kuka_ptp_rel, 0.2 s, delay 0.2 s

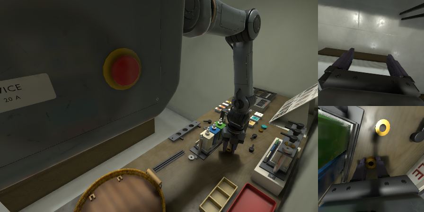R joints -16 87 -88 88 14 -1 -34, -38 -610 825, 0 0 -100, -83 -55 0, 30. L joints 26 -10 -30 86 13 -114 20, 505 0 1053, 0 0 -100, 0 100 0, 94. Torso joints 590. Base. Camera -247 21 1423, 67 -54 -51, -64 -77 -1

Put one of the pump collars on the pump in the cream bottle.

R: PTP_REL {A1 -0.78, A2 6.53, A3 1.35, A4 7.85, A5 -0.81, A6 -1.13, A7 -16.49}
R: GRIP(0.5)
L: PTP_REL {A1 0.02, A2 -0.05, A3 -0.02, A4 -0.05, A5 0.01, A6 0.02, A7 0.02}
